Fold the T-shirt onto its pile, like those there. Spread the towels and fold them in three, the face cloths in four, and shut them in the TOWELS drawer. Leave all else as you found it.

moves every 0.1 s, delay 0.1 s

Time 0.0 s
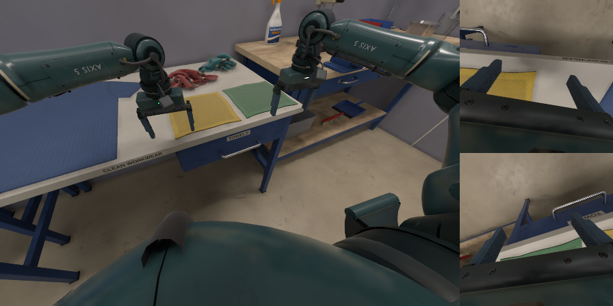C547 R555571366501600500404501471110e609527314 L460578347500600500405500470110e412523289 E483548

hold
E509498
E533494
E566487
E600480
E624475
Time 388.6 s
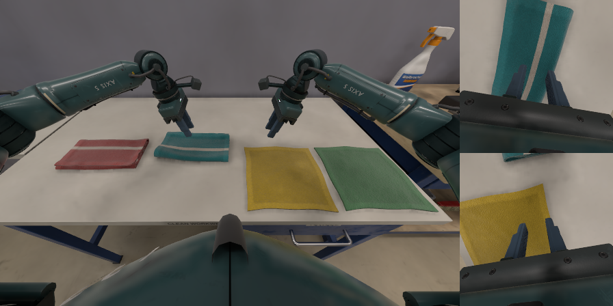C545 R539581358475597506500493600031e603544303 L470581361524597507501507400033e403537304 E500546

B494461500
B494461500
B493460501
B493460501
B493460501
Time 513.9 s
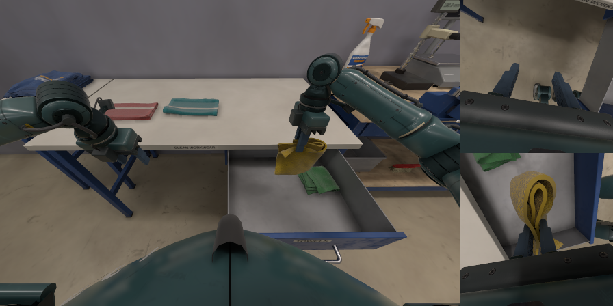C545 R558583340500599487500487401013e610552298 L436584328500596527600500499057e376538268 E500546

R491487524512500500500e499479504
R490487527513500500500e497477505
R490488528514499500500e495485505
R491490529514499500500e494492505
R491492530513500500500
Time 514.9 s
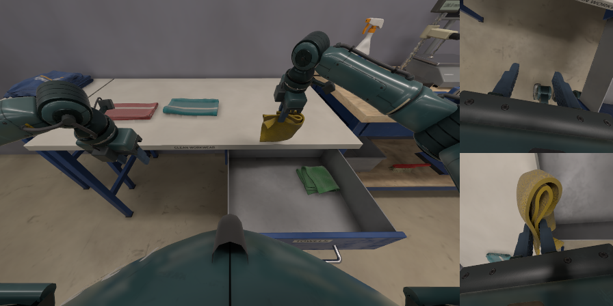C545 R549574370500596528501528404013e603540305 L436584328500596527600500499057e376538268 E500546

R494501531506500500500
R494502530506500500500
R494502530507500500500
R495504529508501500500
R497509521512501500500
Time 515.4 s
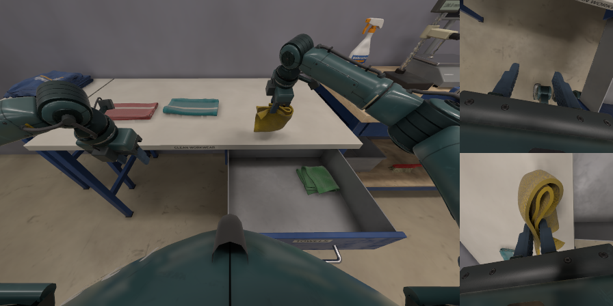C545 R546575386500593538501538407012e595541309 L436584328500596527600500499057e376538268 E500546

R498515512515500500500
R501520503516500501500
R503524497515500501500
R504524493515500500500
R505523490515500500500
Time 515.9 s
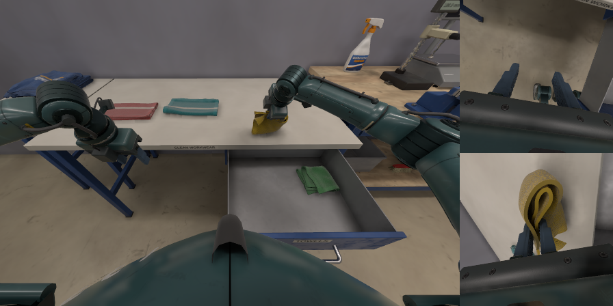C545 R546585390500580560501560420012e599548306 L436584328500596527600500499057e376538268 E500546

R507521486516500501500
R509518484515500501500
R509517483514500500500
R508517483514501500500
R508517483514501500500
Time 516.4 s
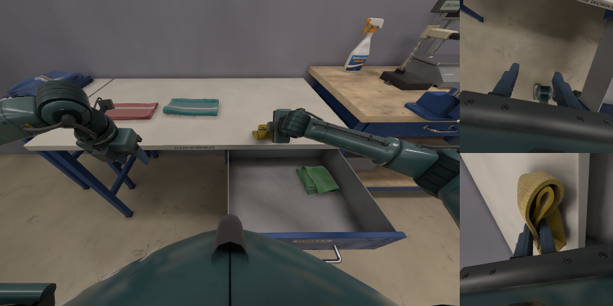C545 R550596382499561579501579439012e611558296 L436584328500596527600500499057e376538268 E500546

R508517482513500500500
R507515484511500500500
R506513485510500500500
R505510488508500500500
R504507492505500500500
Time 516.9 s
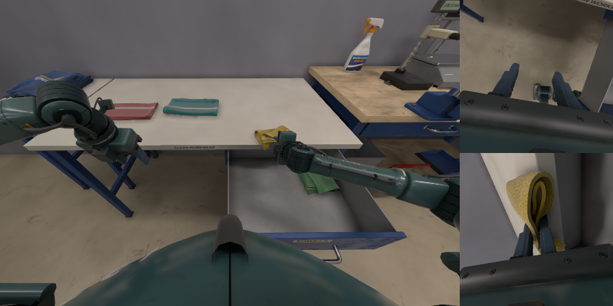C545 R553604373499544590501590456012e617567286 L436584328500596527600500499057e376538268 E500546

R502504496
R501502498501501500500
hold
R500501500
hold
R500501500500500500510
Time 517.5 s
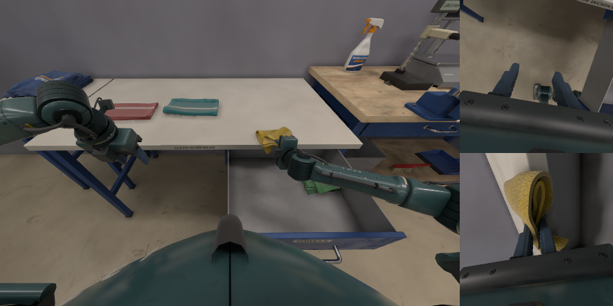C545 R554605371499541591501591459013e618568283 L436584328500596527600500499057e376538268 E500546

R500499501500500500507
R500498502500500500506
R500496502
R500495502500500500513
R500495502
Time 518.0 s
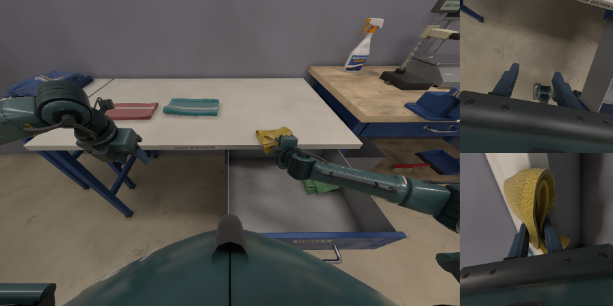C545 R554605371499541591501591459027e618568284 L436584328500596527600500499057e376538268 E500546

R500496501
R500497499
R500497496
R500498495
R500499496
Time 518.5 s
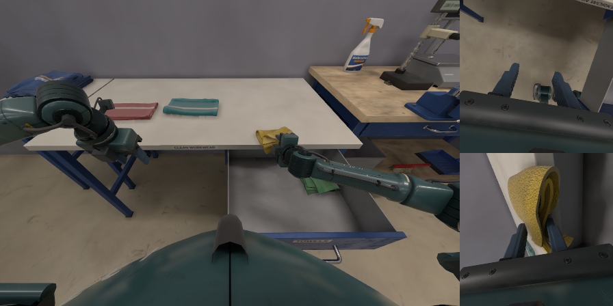C545 R554602371499541591501591459033e618567284 L436584328500596527600500499057e376538268 E500546

R500499498
hold
hold
R500500500501499500500 L507498504500499499497
L516497508500498497493
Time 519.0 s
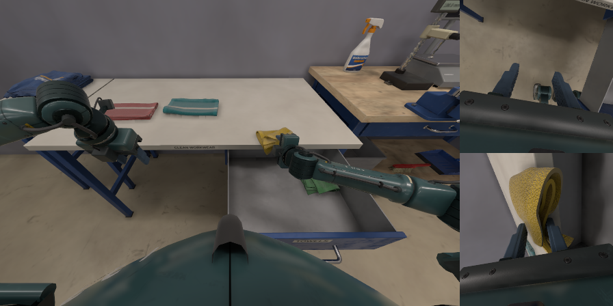C545 R554602370499541591501591459033e619567283 L436584328500596527600500499057e376538268 E500546

R501501499501499501500 L526495513500497495500
R500500499502499501497 L532494516500496493494
R500500500502499501496 L539494519500496492500
R500500500502498501500 L543494521500496491495
R501501500503498501500 L545495522500496491500
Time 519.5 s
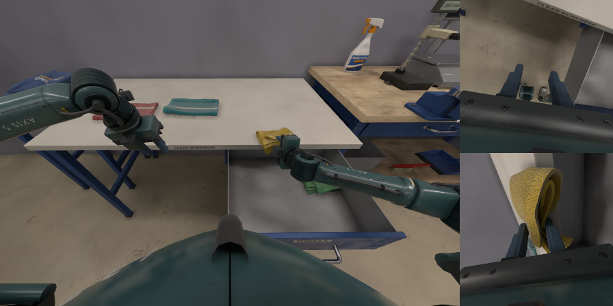C545 R554602370497538592500592462029e620568282 L453581337510596527599489505040e383538281 E500546

R500501499503498501500 L545496522500496491495e525498531
R500500499502498500500 L545496522500496491500e525499527
R500500499502498501500 L545497522500497490495
R500501499503498501500 L546498522500497490500
R500501500503498501497 L545499522500498490496
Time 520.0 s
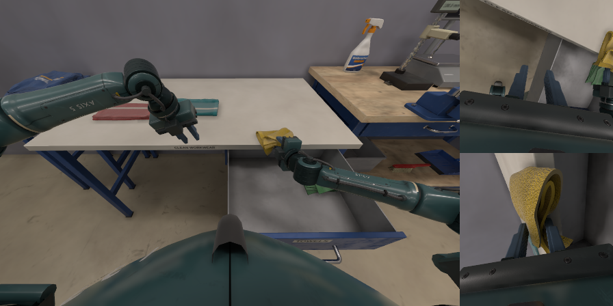C545 R554603369493534594500594466029e621568280 L477579349524593527595472512029e397539297 E500546

R500500500503498501500 L545498521501498490500
R500500500503498500497 L545499522500499490495
R500501499503498500500 L544501523499499489500
R500501499503498501497 L543502524499500489495
R500501500503497501500 L544503526498500488500
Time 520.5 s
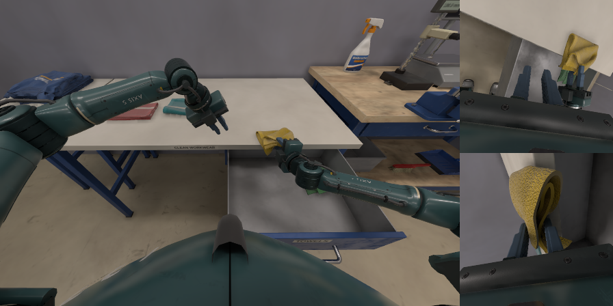C545 R554603369489529595501596471023e622569278 L501579361540587527588455515016e413543308 E500546

R500501500503497501497 L543504526497499487497
R500502500503497501500 L543506525497499487500
R500502499504498501496 L543507525497499487497
R501501499504498500500 L543508522497499488500
R500501500503498500494 L543510519497499490500
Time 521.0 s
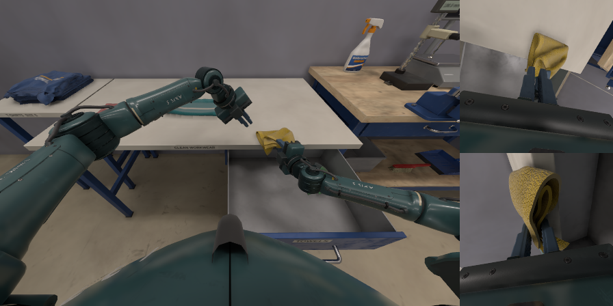C545 R554604369484522596500597477018e622570275 L525582374559578522575437520007e433549314 E500546

R500501500502498501500 L545512514498499493500
R500502500501499501493 L544514508499499495493
R501502499500500500493 L539519503
R500501499500500500494 L531522501
R500501499500500500494 L523520499
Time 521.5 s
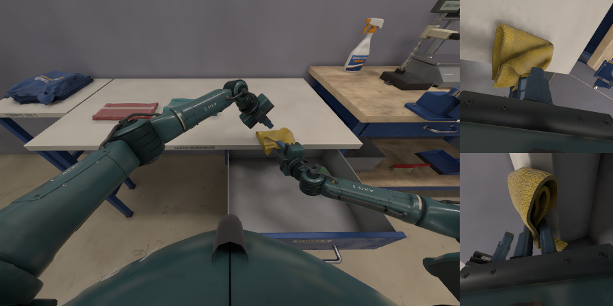C545 R554605369482521596500598479013e623571274 L547590379566572520569431523000e457553314 E500546

R500501500500500500494 L515515499
L507508499
L502503500
hold
hold
hold
